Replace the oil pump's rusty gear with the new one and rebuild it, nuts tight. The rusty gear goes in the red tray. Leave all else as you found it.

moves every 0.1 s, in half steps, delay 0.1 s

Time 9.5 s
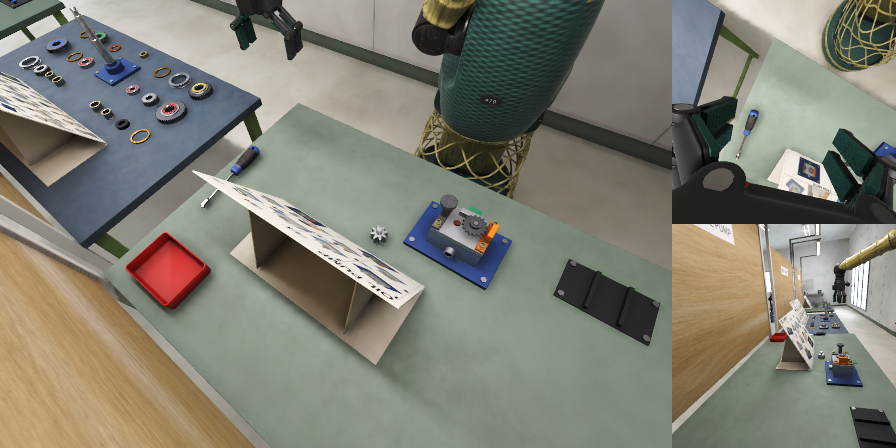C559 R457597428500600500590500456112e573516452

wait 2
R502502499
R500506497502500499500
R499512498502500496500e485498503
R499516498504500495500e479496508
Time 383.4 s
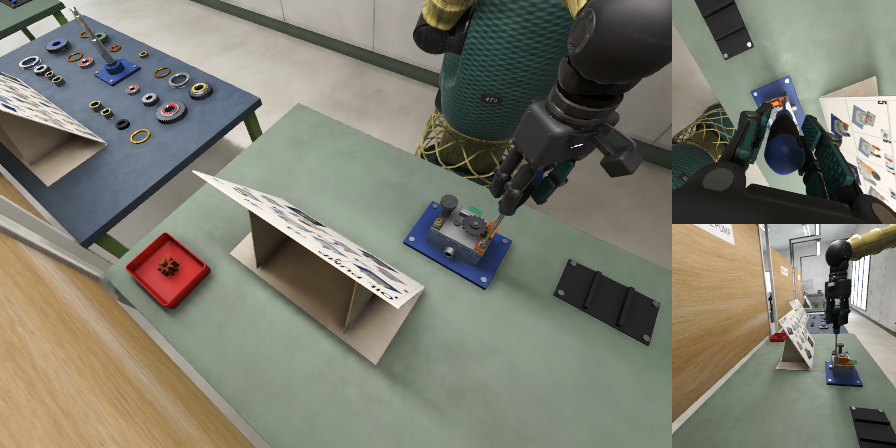C559 R562600323499600500405499469041e572523441

R500498500500396497500
R503500500500396500500e421510500
R501500502500396500500
R500500500499394498500
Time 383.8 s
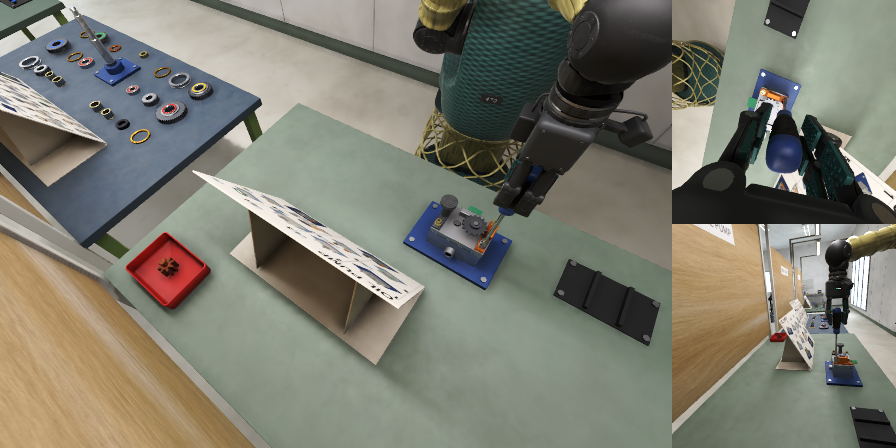C559 R562600323500600500454500411041e555524441

R502498499499394498500e428520493
R502500499500396500500
R500500500502396499500e433526489
R500500500502396499500
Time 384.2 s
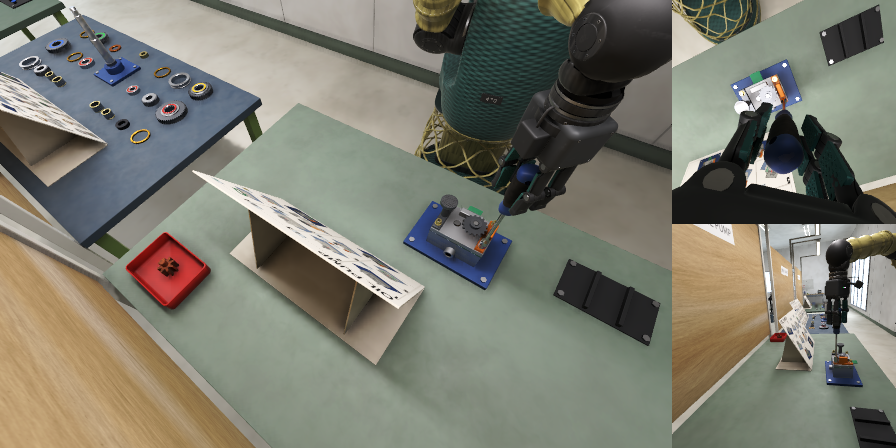C559 R562600323500600500531500405041e540528440

R500500500500396500500e439532487
R501500502500396500500
R500498500500396500500
R500498500500396500500e449536485
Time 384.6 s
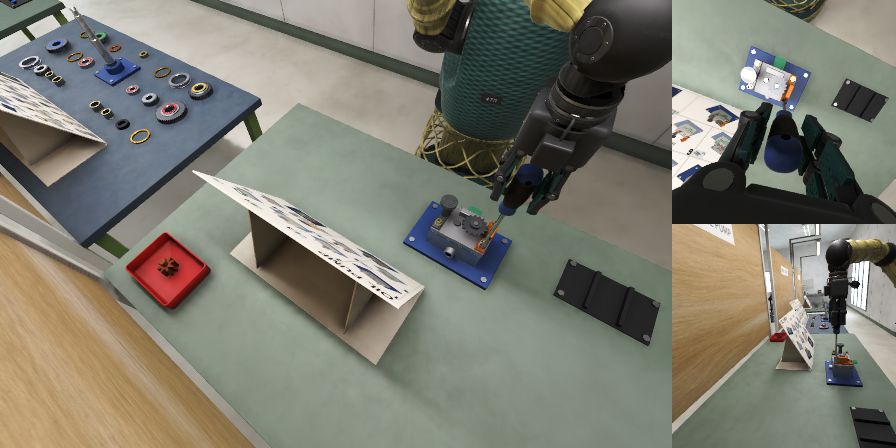C559 R562600323500600500589500455041e527534438

R503500500502396499500
R500502500502396499500
R500500500500396500500e457538484
R503500500499396498500
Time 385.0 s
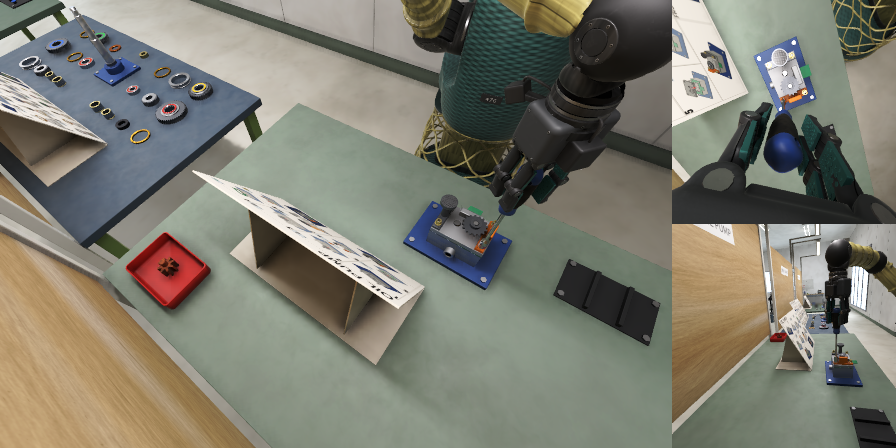C559 R562600323500600500595500532041e517542434

R500500500500396500500
R500500500500394500500e469538481
R503500500500394500500
R499502498500396500500e472540481
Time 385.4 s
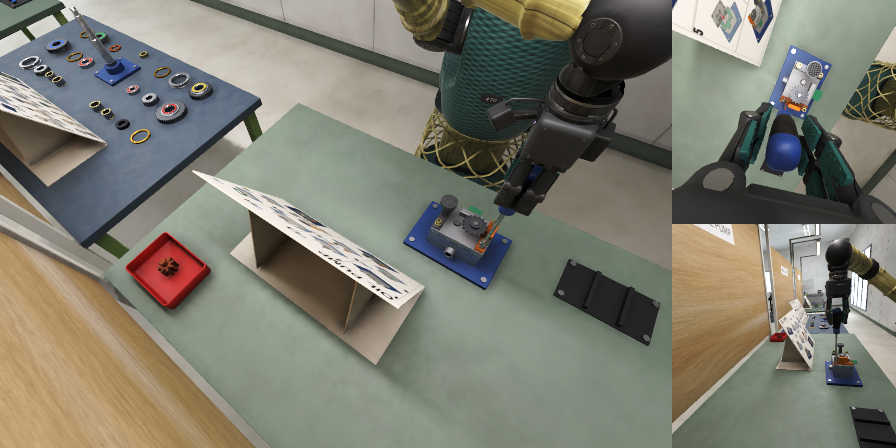C559 R562599323500600500544500590041e509550431

R500500500500396500500
R503500500500396500500e479538481
R503500500500396500500
R500500500500396500500e482536481
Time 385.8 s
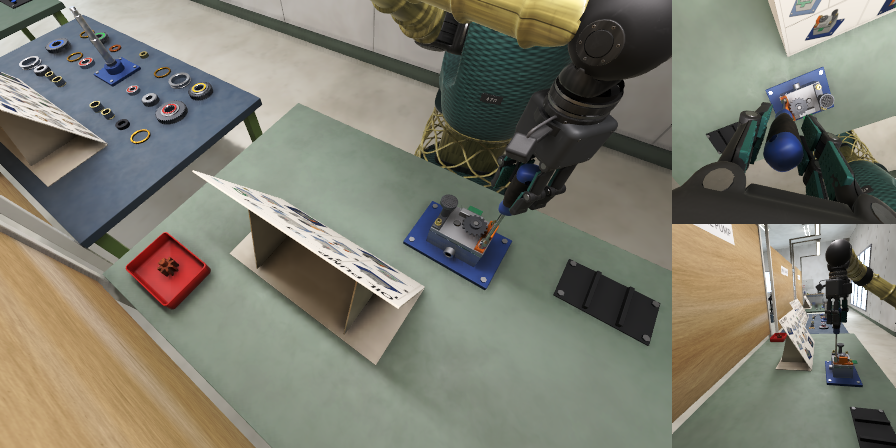C559 R562599323500600500467500594041e504558427

R500498500500402500500
R500500500501438502500
hold
R501500502500498500500
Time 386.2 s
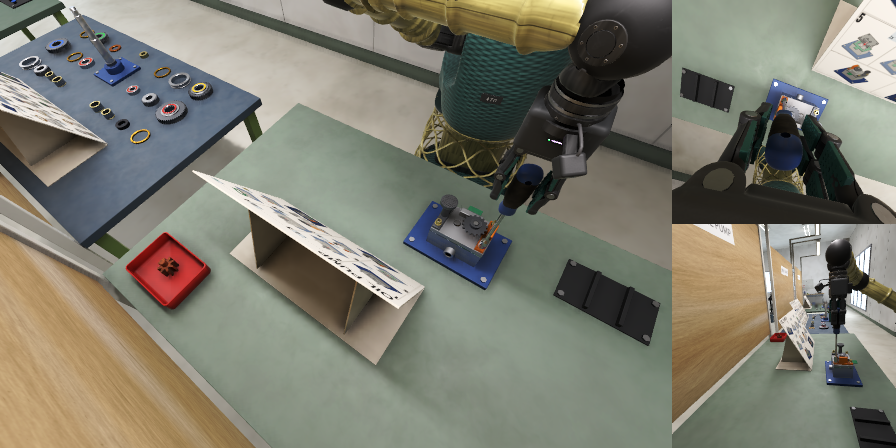C559 R562599323500600500416500554041e501564424

hold
R500500500500500500460
R502500499500500500460
R502500499500500500460
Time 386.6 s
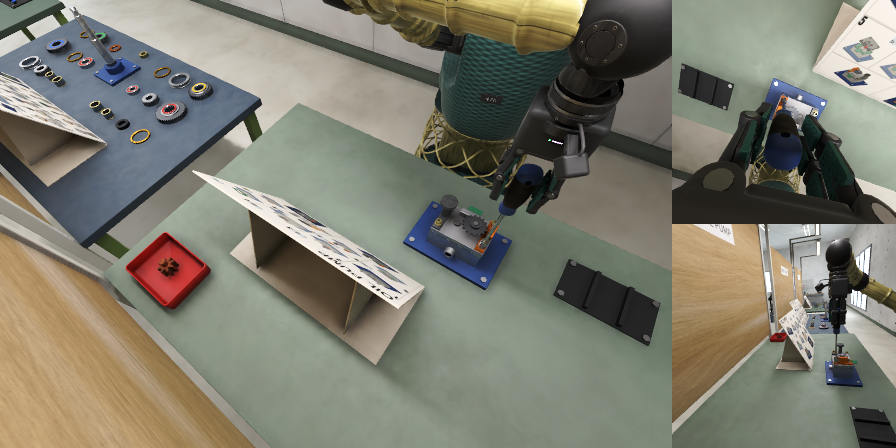C559 R562600323500600500415500553040e501564424

hold
R500500500500524500500e501498502
R500500500500568500500
R500500500500598500500e515470514
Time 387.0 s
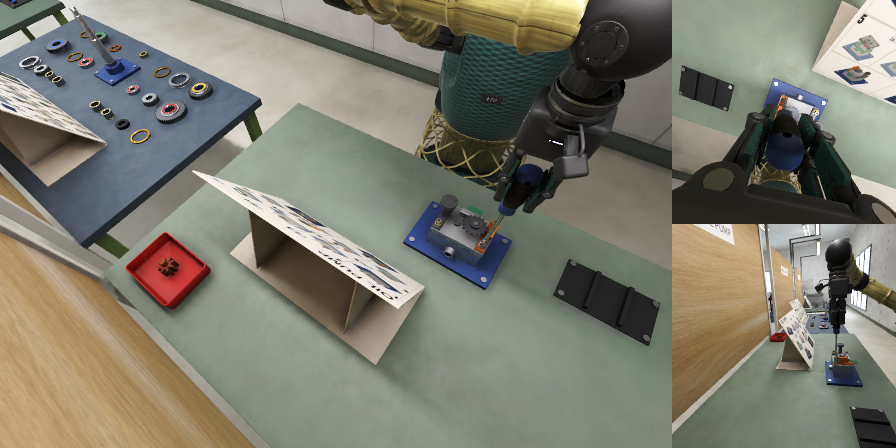C559 R562600323500600500419500559030e501564424

R501500502500606500500
R500500500501606502500e522464516
R500500500501608502500
R502500499501608502500e528464515
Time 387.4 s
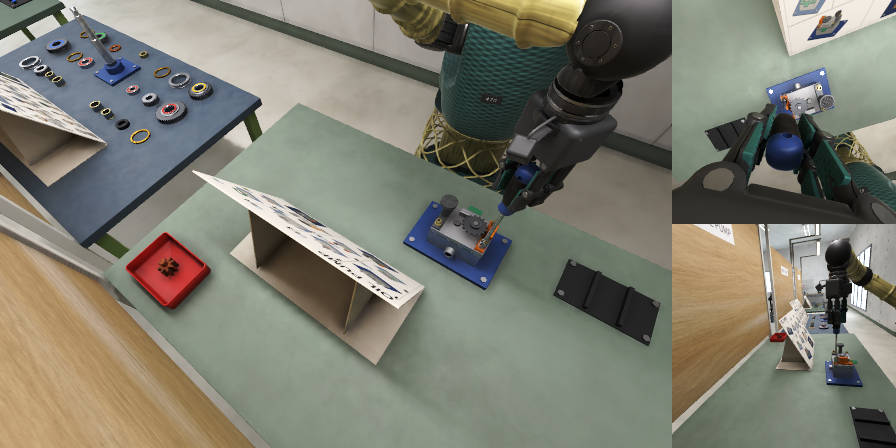C559 R562599323501600500483501598030e505557428

R503500500501606502500
R501500502501606502500e531462515
R501500502501608502500
R500500500502608499500e535464514
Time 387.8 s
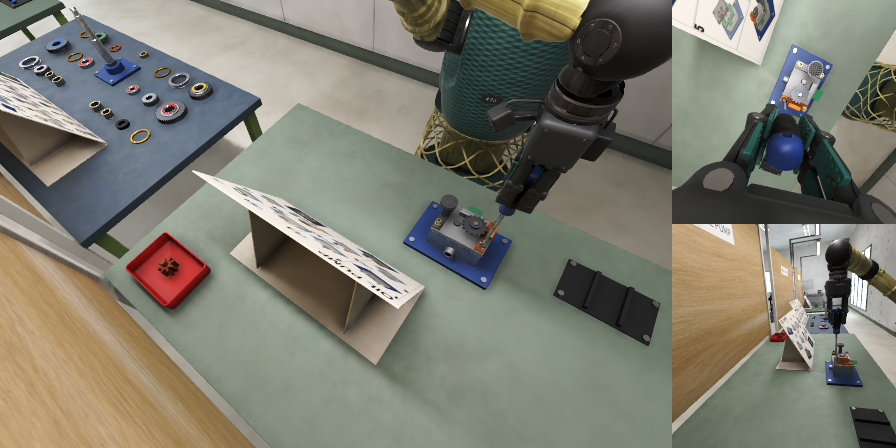C559 R562599323500600499559500580030e510548431

R501502502501606502500
R501502502501606502500e541464515
R501502502501608502500
R502502499501608502500e548466512
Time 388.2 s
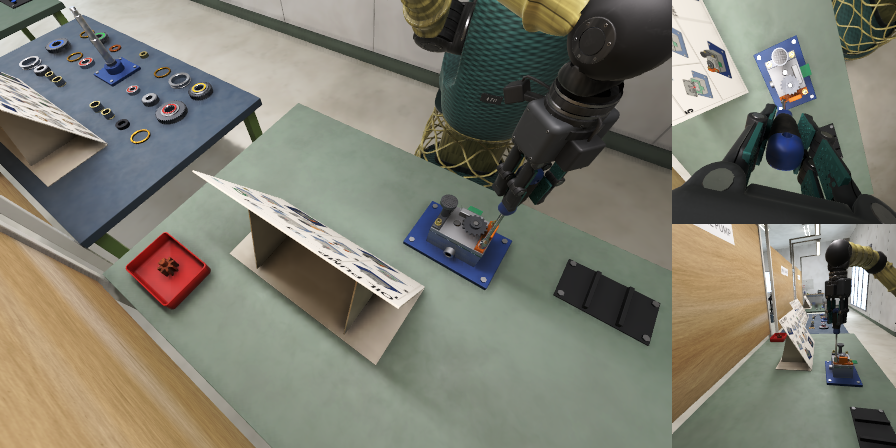C559 R562599323500600500599500513030e518540435

R502502499501606502500
R500502500501606502500
R500502500501608502500e560468511
R500502500501608502500
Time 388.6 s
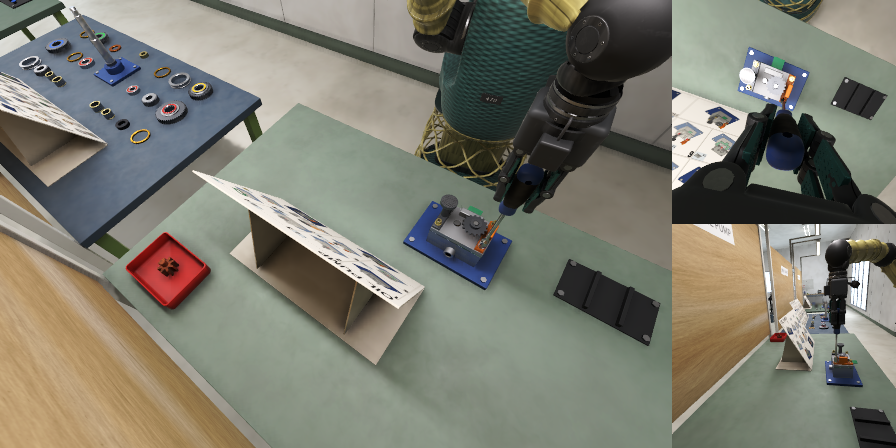C559 R562599323501600500577499437030e529532438

R500502500502606503500
R500502500502606503500e570476504
R501502502504606502500
R498502501503608500500
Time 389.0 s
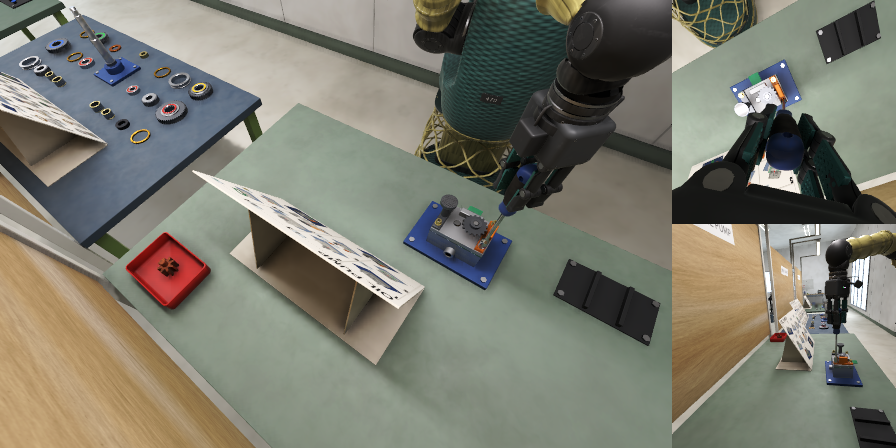C559 R562599323500600499507499400030e543526441

R501504502503608500500e576486499
R503504500501606502500
R501504502503606500500e576494497
R501504502503608500500
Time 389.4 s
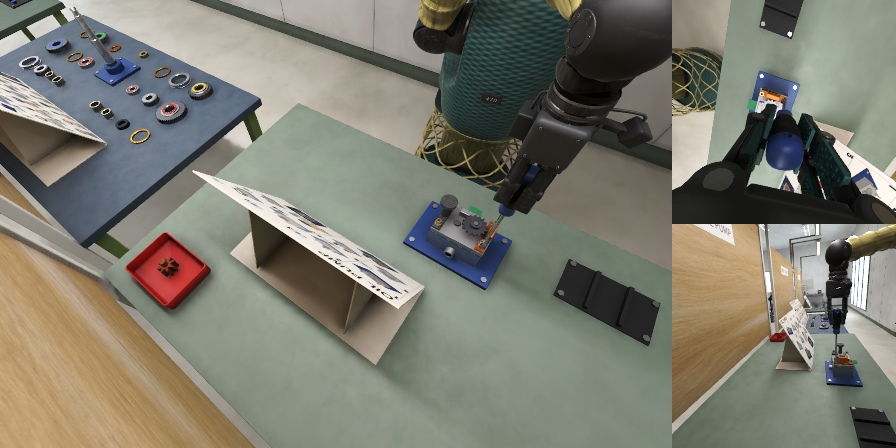C559 R562599323501600499433500426030e559523442

R503504500502606503500e580502491
R503504500502582503500
R500504500502540503500
hold
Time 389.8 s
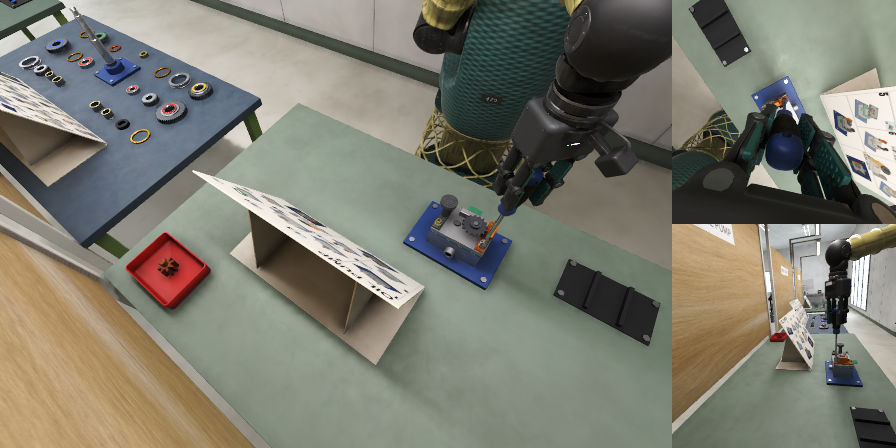C559 R562599323501600499400501491030e574523441

hold
R500502500501498502511
hold
hold
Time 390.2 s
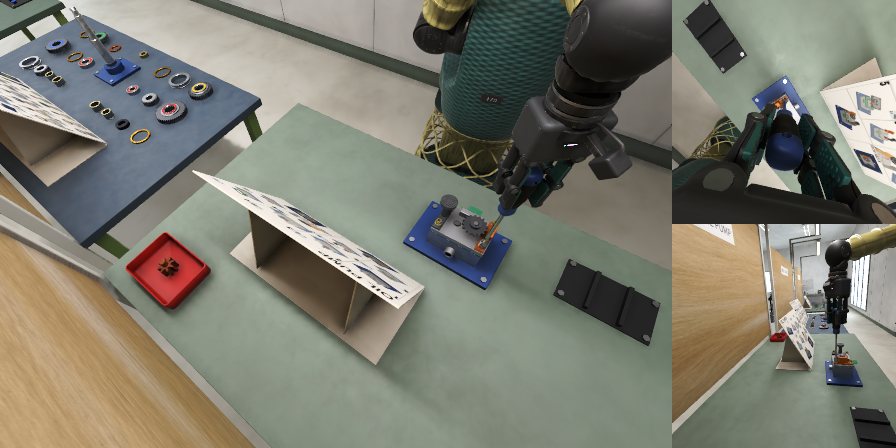C559 R562599323501600499400501496037e575523441

R503500500
R503500500500492500500
R500500500500456500500
R498500501500416500500
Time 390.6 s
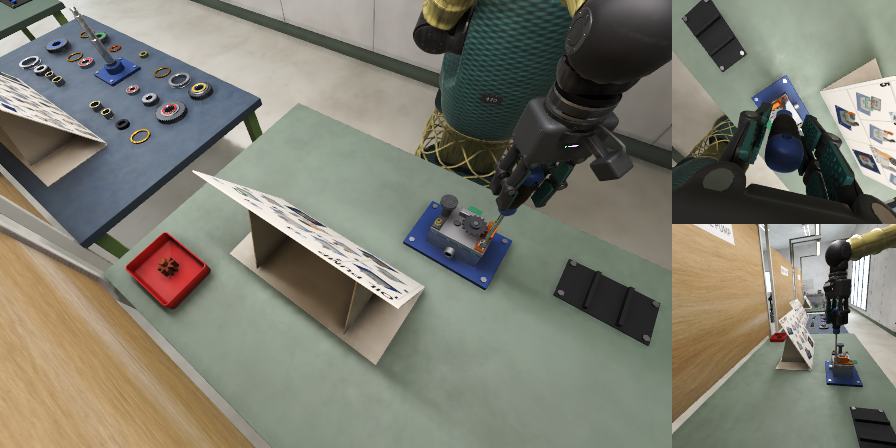C559 R562599323500600500400500493041e575523441

R498500501500398500500e424500503
R500498500500394500500
R502498499500396500500
R503500500502396499500e423512499
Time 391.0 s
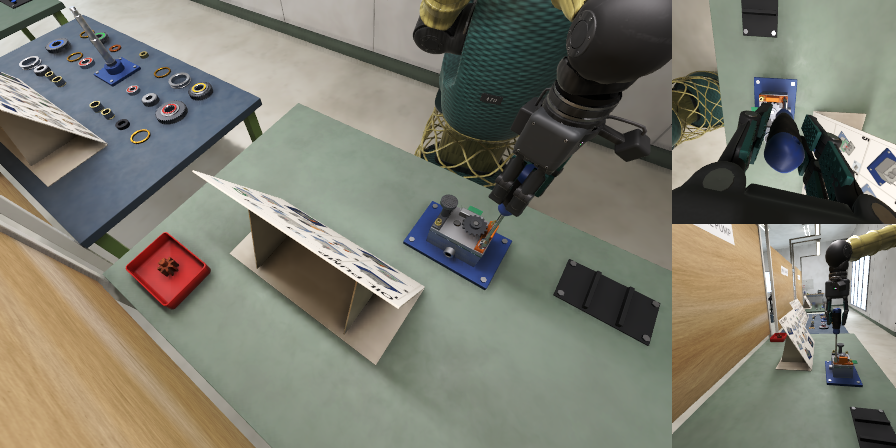C559 R562600323500600500428500430041e561523442

R501500502502396499500
R497500500499396498500
R502500499499396498500e426524494
R503498500500394500500
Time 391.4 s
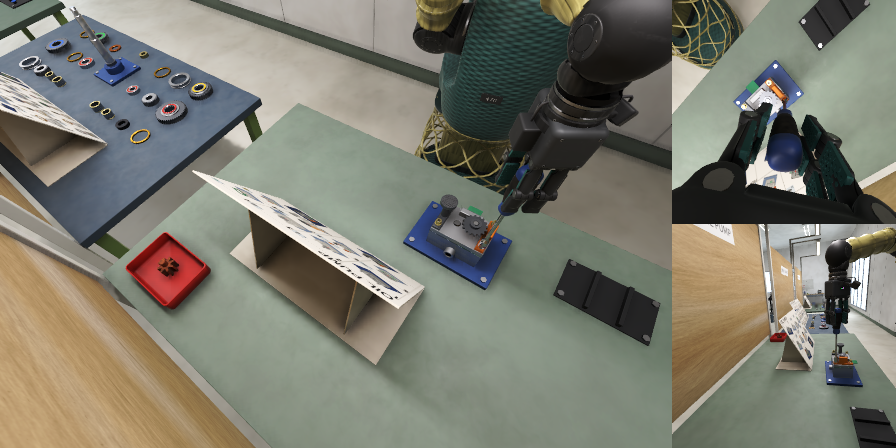C559 R562600323500600500499500400041e546526441

R500500500502394499500
R500500500502396499500e436530487
R500500500500396500500
R500500500500396500500e443534487
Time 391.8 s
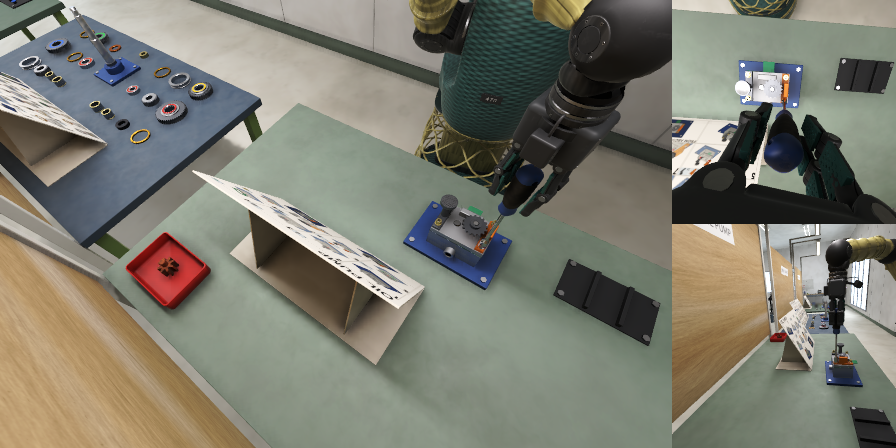C559 R562599323500600500571500429041e531532438

R501500502502396499500
R502500499502396499500
R500500500500396500500e455538486
R502500499500396500500
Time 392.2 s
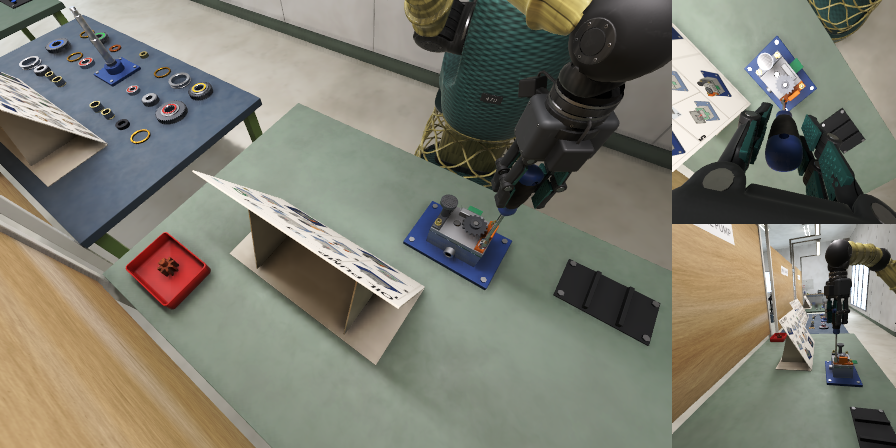C559 R562599323500600500600500501041e520539435

R500500500499396498500
R503500500500396500500e461538484
R501498502500396500500
R500500500502396499500
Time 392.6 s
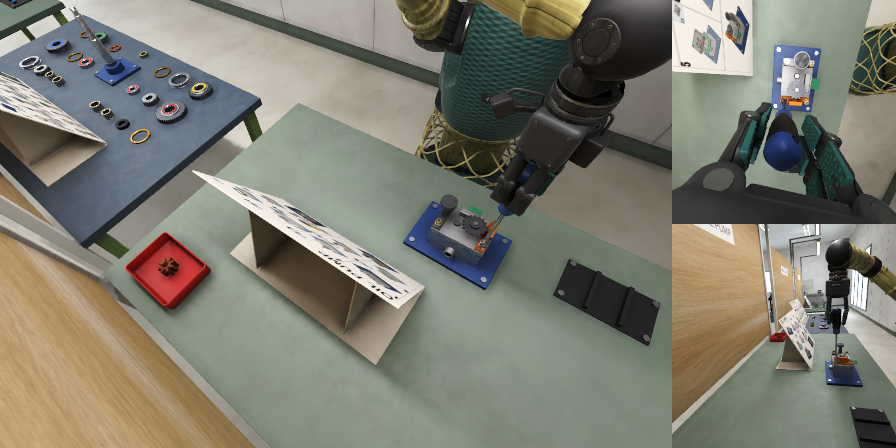C559 R562599323500600500570500571041e512547432

R500500500500396500500e472540481
R500500500500394500500
R500502500500394500500
R502500499500396500500e480536482
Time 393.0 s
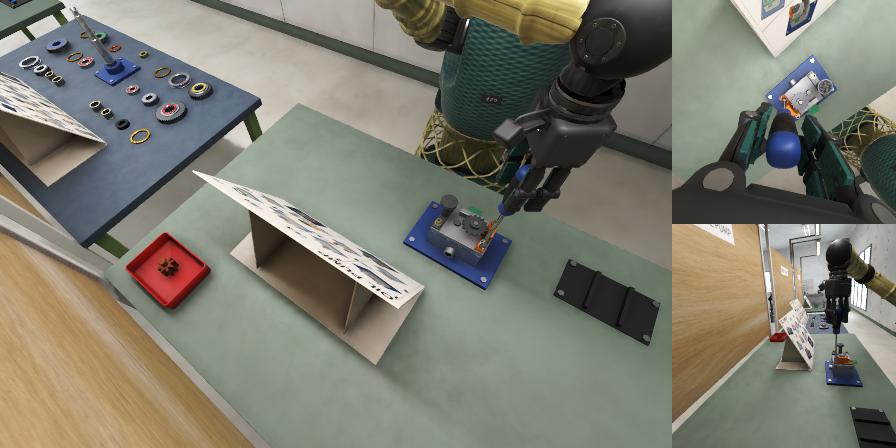C559 R562599323500600500498500600041e505555428

R503498500500396500500
R500502500500402500500e483534483
R500500500500440500500
R500500500500480500500
